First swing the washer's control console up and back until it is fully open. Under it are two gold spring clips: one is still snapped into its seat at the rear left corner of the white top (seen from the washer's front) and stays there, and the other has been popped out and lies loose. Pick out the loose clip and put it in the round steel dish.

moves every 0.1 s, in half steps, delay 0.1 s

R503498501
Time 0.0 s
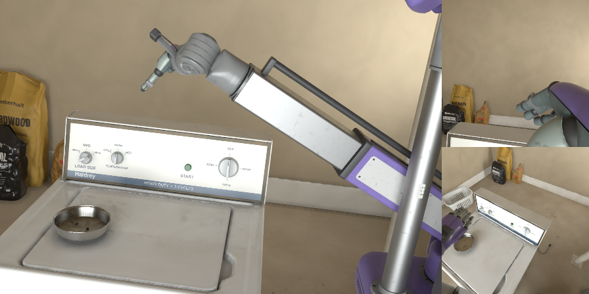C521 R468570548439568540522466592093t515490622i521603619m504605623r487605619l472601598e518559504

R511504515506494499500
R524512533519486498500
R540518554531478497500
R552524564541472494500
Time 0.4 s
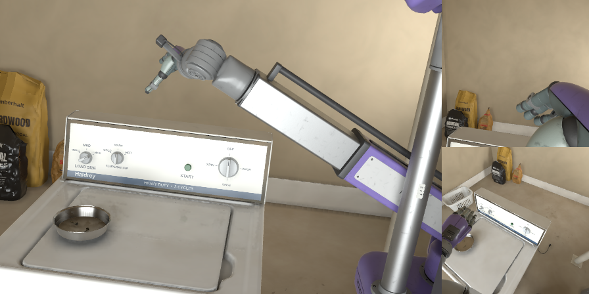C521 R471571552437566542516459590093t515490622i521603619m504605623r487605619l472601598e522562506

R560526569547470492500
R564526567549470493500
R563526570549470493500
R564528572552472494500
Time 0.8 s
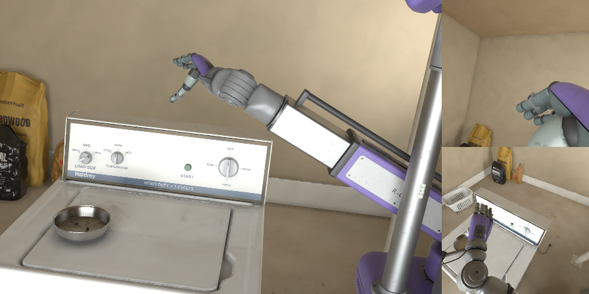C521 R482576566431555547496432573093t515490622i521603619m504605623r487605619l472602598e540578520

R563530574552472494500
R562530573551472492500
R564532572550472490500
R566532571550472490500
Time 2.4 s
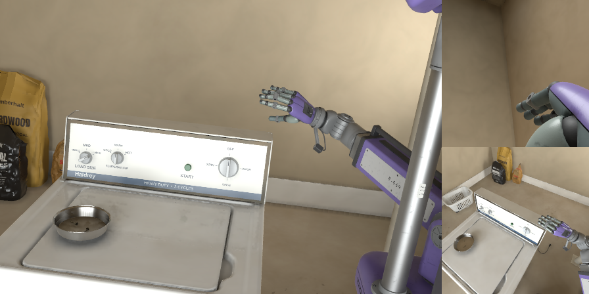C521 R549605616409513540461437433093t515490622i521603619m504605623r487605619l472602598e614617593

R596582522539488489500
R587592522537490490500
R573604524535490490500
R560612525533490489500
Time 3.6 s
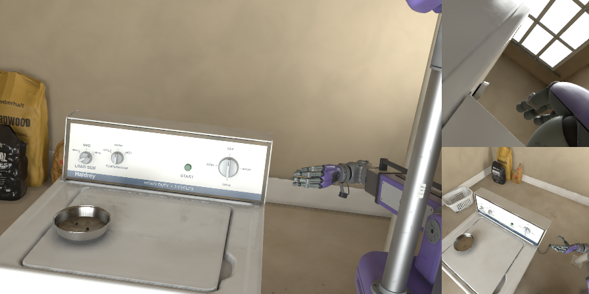C521 R579664628404505526473493404093t515490622i521603619m504605623r487605619l472602598e639654617

R505534502507496497500
R504516500
hold
hold
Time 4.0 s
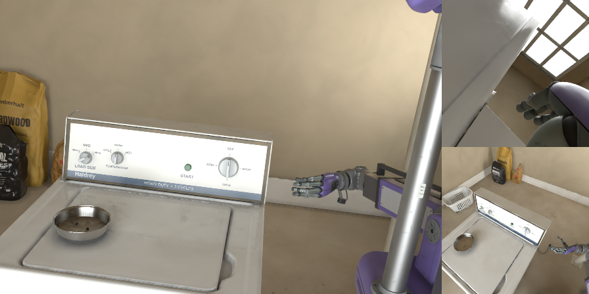C521 R579670629403505524476497403093t515490622i521603619m504605623r487605619l472602598e639659620

hold
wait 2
R504496498
hold
hold
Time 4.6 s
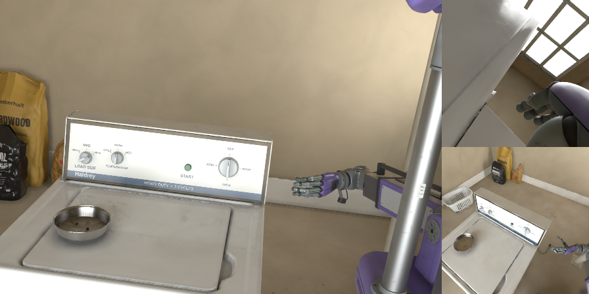C521 R579670629403506524476497403093t515490622i521603619m504605623r487605619l472602598e639659620

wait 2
Rt500496500i500506498m500502499r500501500
Rt500486496i500516492m500511495r500506497l500503498
Rt500479489i500520487m500518489r500514492l499507495
Rt501479485i500520483m500523483r500521485l498514488
Rt499486488m500515486r500518485l497518482
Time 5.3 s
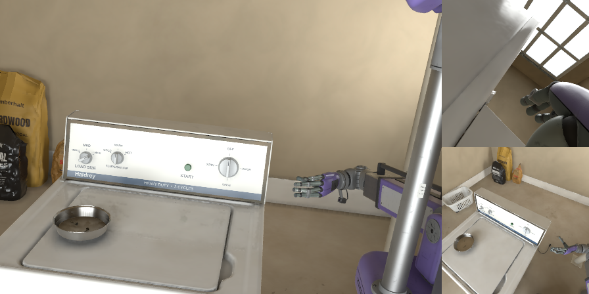C521 R580670629403506524476497403093t515477618i521618612m504615618r487612617l471605596e639659620

Rt500494493m500508491r500511489
Rt500498496m500503496r500504495
Ri500501499r500503496l499503495
R495498498499500498500t500501500i500498502m500498502r500496503l501498503
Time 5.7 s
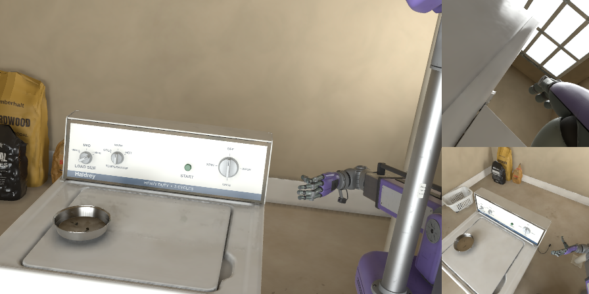C521 R580670629403506524476497403093t515464606i521630600m504631604r487630602l469622579e639659620

R470496496499498489500t500505503i500494506m500494506r500492507l502494507
R441494496497494479500t500508505i500491508m500491508r500489510l503493509
R421492497497492475500t500508508i500492507m500490509r500496504l501497503
R420492497495492476500t500504505i500494505m500495504r500496503l501498502
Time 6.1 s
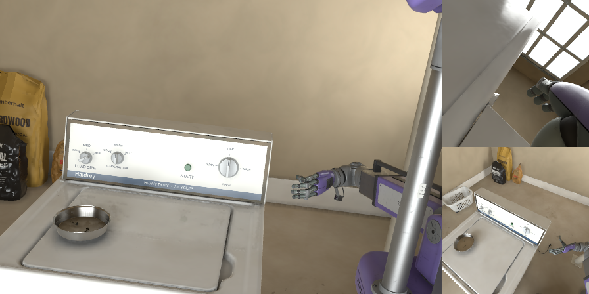C521 R573670628403513523477498403093t515468608i521625605m504626609r487623608l470618585e633656620

R425494499497496484500t500504504i500495503m500496503l501497503
R435496501498498490500t500504503i500498501m500499500
R449498504t500510505i500495502m500497501
R461498502t500501500i500500501m500499501l500501500
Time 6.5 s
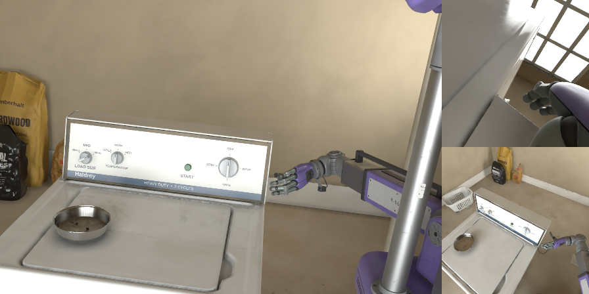C521 R558670628405526519481499402093t515474615i521618610m504619614r487620610l471614588e618650623

R480496500t500502501i500499501l500501500
Rt500507503i500496502m500497501
R502498499t500498499i500501500m500501500
Ri500502499m500501500
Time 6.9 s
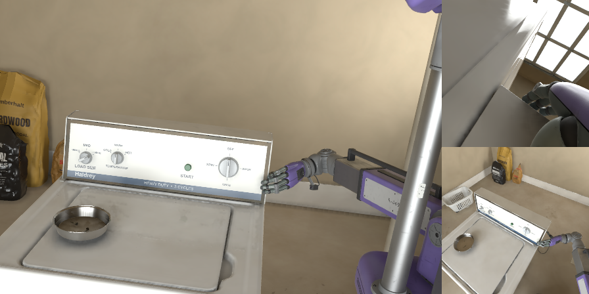C521 R553670629405526518481499402093t515480618i521615611m504618615r487620611l471614588e614650624

Ri500502500l500499501
R499498498t500501499i500496502m500497502r500496503l500496504
R497498499t500505501i500493504m500494504r500495504l500495504
R497498499t500505502i500493504r500495504l500495504
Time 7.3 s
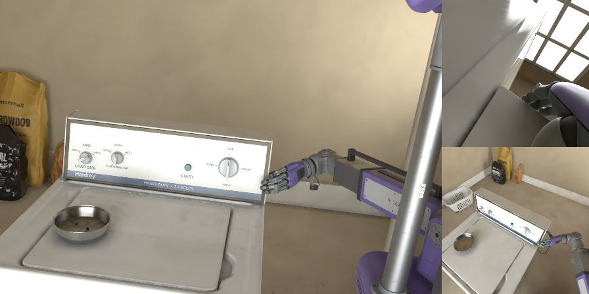C521 R552670629405526518481499402093t515477616i521616612m504618615r487619611l471613590e614650624

Rt500504502i500499500m500495503r500494504l500495504
R500498500i500501499m500495503r500493504l500495504
Rm500495503r500492504l500495504
Rt500497498m500495503r500497501l500495503
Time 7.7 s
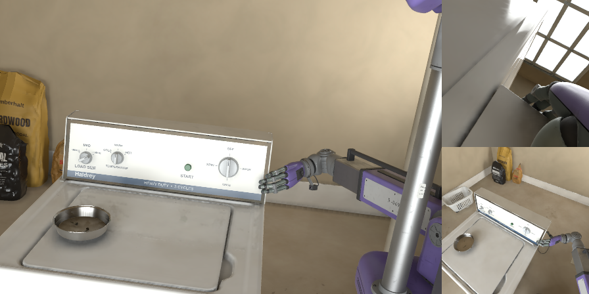C521 R552670629405526518481499402093t515482618i521613613m504611620r488611617l471606595e613650624

Rm500495502l500494503
Rm500495501l500499501
Rt500508503i500497501m500498500r500498501l500502499
R501498502500500500500r500499500
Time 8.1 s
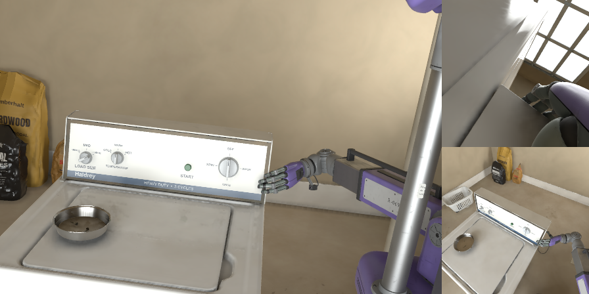C521 R552670629405526518481499402093t515479616i521614613m504606622r488609617l471602598e613650624

Rt500508503m500498500l500499500
Rt500507502i500497502m500496502r500497501l500497502
Rt500507502i500495503m500494502r500498501l500498501
Rt500509502i500494503m500493502l500499500
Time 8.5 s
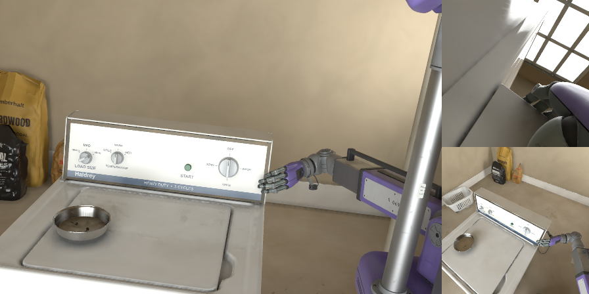C521 R552670629405526518481499402093t515484619i521613613m504607622r488609617l472603597e613650624

Rt500510502m500492501r500498501l500499501
Rt500511502i500493502r500497501l500501500
hold
Rt500513503i500493503r500496501l500498501
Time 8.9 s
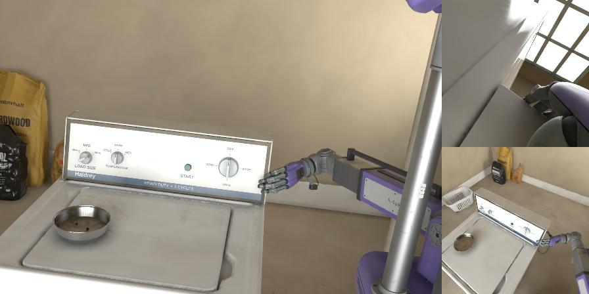C521 R552669629405526518481499402093t515485619i521611614m504606622r488609617l472604597e613650624

Rt500514503i500493503m501492502r500497501l500496503
hold
Rt500517503i499491503m501491502r500499500l500498501
R498496496494500501500
R498492492487500501500t500519503i499490503m500490501l500497502
R499482483475500503500t500520503
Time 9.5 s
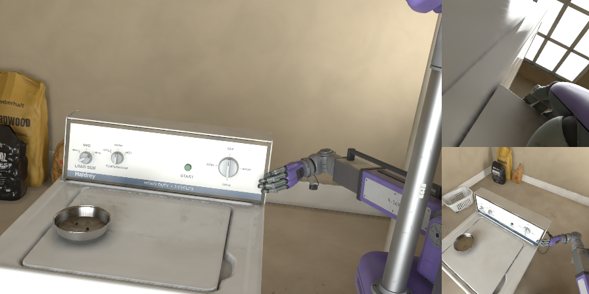C521 R552669629405526518481498402093t515485619i522610614m505605623r488608617l472603598e613650624

R496472473464500503500t501522503
R498466466456498505500t501525503i499494502l497496502
R498462461454498506500t501530504i499493502r500502500l498498502
R498460463454500506500t501532504l498498501
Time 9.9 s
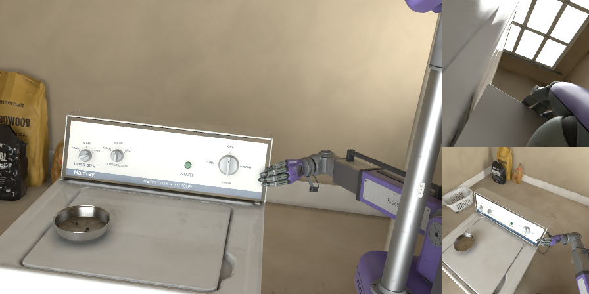C521 R552665626405528512481476405093t515482619i521605616m505601623r488608617l473603597e613651624

R498458466456500505500t501533504i499493502m499494501r500500501l498500500
R498454468454500506500t501535504i499492502r500497501l498498501
R497452470454500506500t501536504r500495502l499497502
R498452472454500506500t501538504i499491502m499494501r500495502l499498501
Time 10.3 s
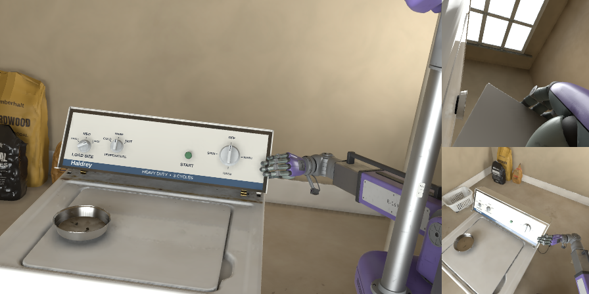C521 R551659622404527504482449416093t516481619i522604616m505600623r488608618l473603597e613652621

R498452477456498505500t501539504r500497501
R498450481456498505500t501541504i499491503m500493501r500497501l499498501
R499448483456500505500t501542504i499491503r500497501
R499448487454500506500t501544503i499490502r500495502l499499501
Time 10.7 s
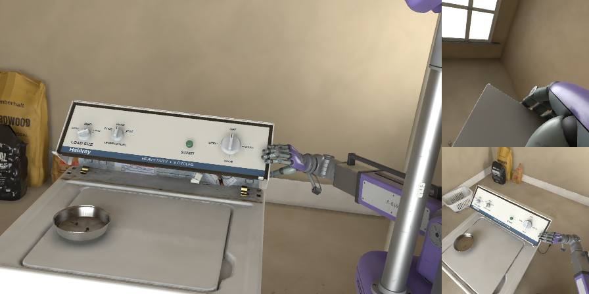C521 R551651620403525497483427434093t516480619i522603617m505599624r488606619l473602598e613652619

R498448490454500506500t501545503i499489502m499493501l499501500
R499448494454500506500t501546502i499488502m499492500r500495502l499500500
R498448496457500507500t501547502m500492501r500493502l499498501
R498448501457498507500
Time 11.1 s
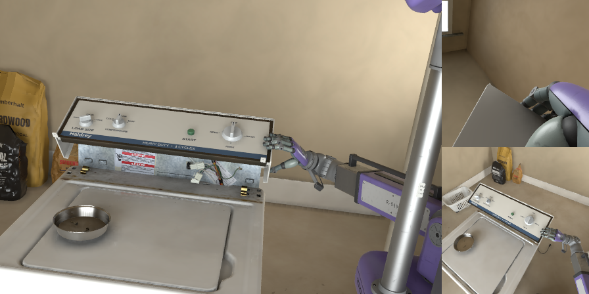C521 R551643620403521491485411458093t516481620i521603617m504599624r487606619l472603598e613652616

R499450503455498508500l500499500
R499450507455500508500r501495502l500501499
R500452509457500507500
R500454513457500507500
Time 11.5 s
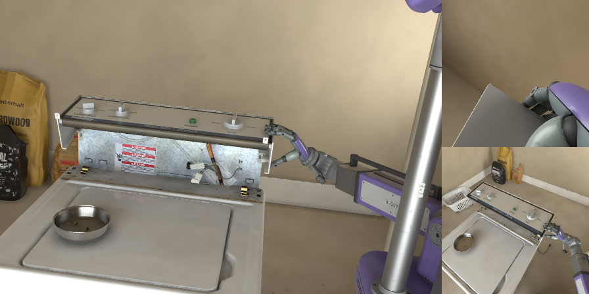C521 R552635622402515485487402485093t517481620i521603617m504600624r487605619l472602598e613651614

R500454515457500507500
R499456518457500507500
R500458520457500507500
R499460522459500506500
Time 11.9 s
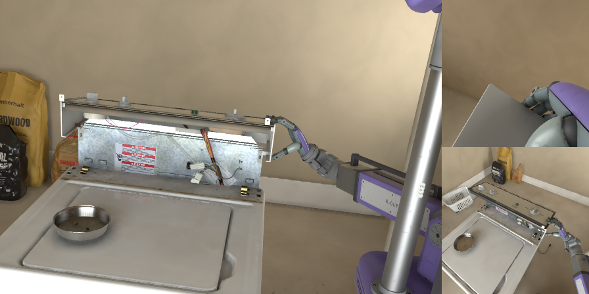C521 R552629627402507482490402514093t517481620i520603617m503600624r487606619l472602597e614650612

R499462522459500508500
R500466524459500508500
R501468526461500507500
R500470529460500505500
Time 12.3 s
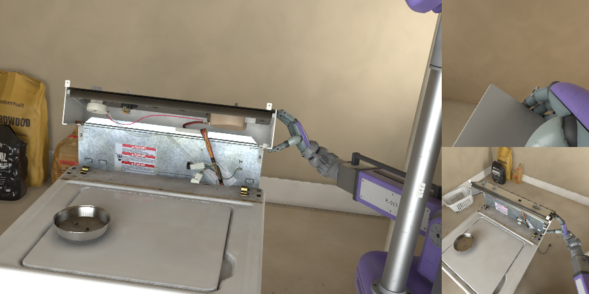C521 R553624633402499481493409542093t517482620i519604616m503600624r486607619l472602597e613649611

R501472530461502507500
R501474530463502506500
R500476533463502506500
R500480533463500506500
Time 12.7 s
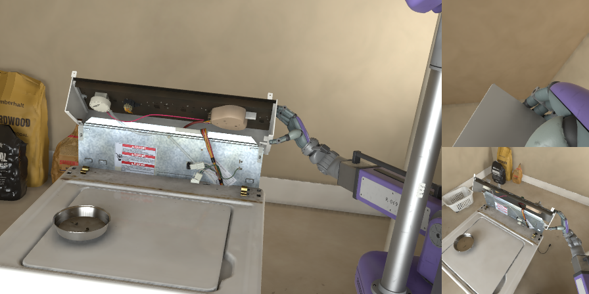C521 R553621640402491482495424565093t518482621i518605616m502601624r486606619l472602597e613647610

R500482533463500506500
R500486533465502505500
R500488533465502505500
R500490533465502505500t499546501m502490501r502494502
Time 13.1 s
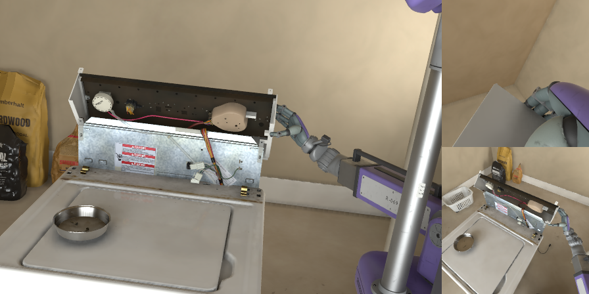C521 R554621648402484486497445583093t519483621i517606615m502601624r486607619l472602597e613645611

R501492535464502503500
R500494533464502503500
R500498533465502505500
R500500529469500503500
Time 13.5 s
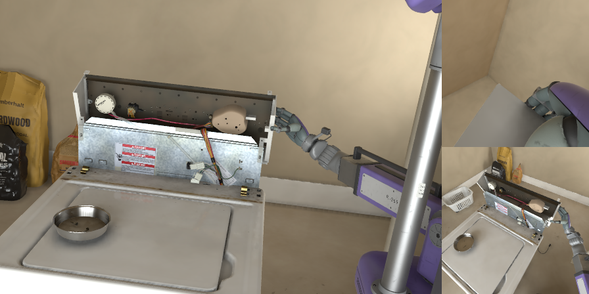C521 R555623656403478492498470595093t519484621i516607615m501602623r486607619l472602597e614643611

R499500527473500504500
R498498521477502502500
R499496516483502501500
R499492512489500501500
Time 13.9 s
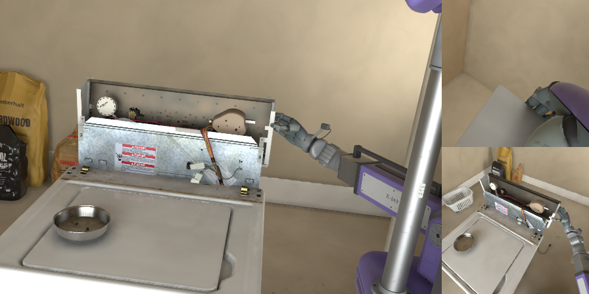C521 R556626662403475497499492600093t520485621i516608615m500603623r486607619l472602597e613642612

R497490508494500501500
R495488504
R496486502
hold
